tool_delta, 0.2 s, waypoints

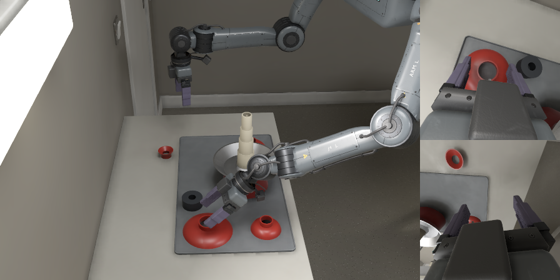R -109 877 1568, 0 100 0, -27 0 96, 94. L -22 983 1076, -72 68 -10, -14 0 99, 77. Base. Camera 1918, -1 56 83, 100 2 0

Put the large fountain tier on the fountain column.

R500500500 L494500505 B500500500
